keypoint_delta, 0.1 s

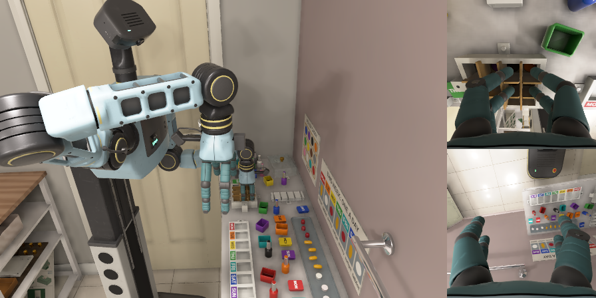R -26 376 545, 0 100 0, 15 0 99, 112, tips 19 -66 131, 19 66 131, -19 66 131, -19 -66 131. L 59 791 1080, 1 100 3, -1 3 -100, 26, tips 18 21 131, 19 -20 131, -19 -20 130, -19 21 131. Base. Camera 831, -2 46 89, 100 5 0

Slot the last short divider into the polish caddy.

R500500501500500499500500499 L500485501499501494499500506t500502501i500496501m500495501r500502501 B500500500
